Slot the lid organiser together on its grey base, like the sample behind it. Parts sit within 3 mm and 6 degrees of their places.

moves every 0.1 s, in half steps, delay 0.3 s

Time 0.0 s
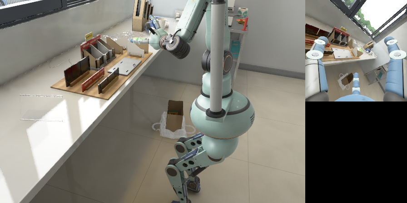C531 R495586547450506586583475550142t500418647i571541647m429541647e563523544

hold
B501499501
B505495502
B510489504
B515483506
B520479509
B524475510
B528471512
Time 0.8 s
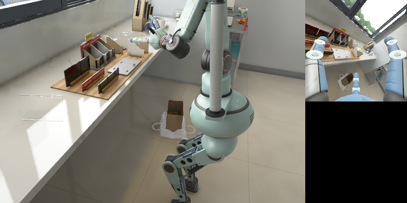C531 R494586549449506586582475551142t500418647i571541647m429541647e562523549

B531468513
B533466514
B534465514
B535464515
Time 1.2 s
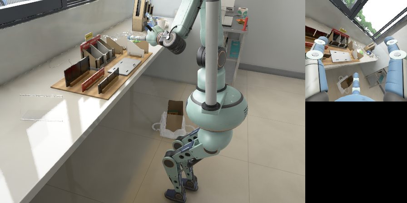C531 R489586562446506584581475554142t500418647i571541647m429541647e557523565

B535464515
B534464515
B531467513
B529470512
